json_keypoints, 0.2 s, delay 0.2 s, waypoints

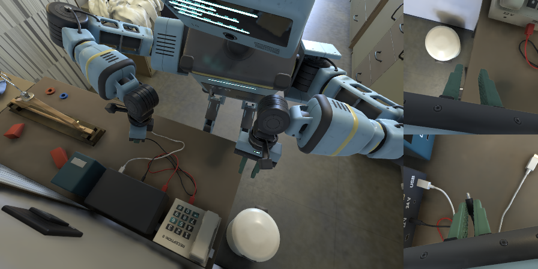R 431 -279 91, 13 -33 -94, -92 -38 0, 11. L 455 118 134, 33 -3 -94, -9 -100 0, 27. Base. Camera 675 51 669, -49 -16 -86, -30 95 -1
{"right": {"points": [414.9, -239.5, 203.3, 444.8, -273.0, 90.9, 416.5, -284.7, 91.1]}, "left": {"points": [416.0, 121.7, 246.9, 453.1, 95.1, 133.5, 457.4, 141.8, 133.6]}, "base": [0.0, 0.0, 0.000]}

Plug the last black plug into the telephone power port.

{"right": {"points": [432.3, -228.2, 219.3, 466.0, -256.6, 107.2, 450.1, -269.1, 107.4]}, "left": {"points": [415.5, 122.1, 246.8, 452.7, 95.2, 133.5, 457.0, 141.9, 133.5]}, "base": [-0.4, 0.0, 0.000]}
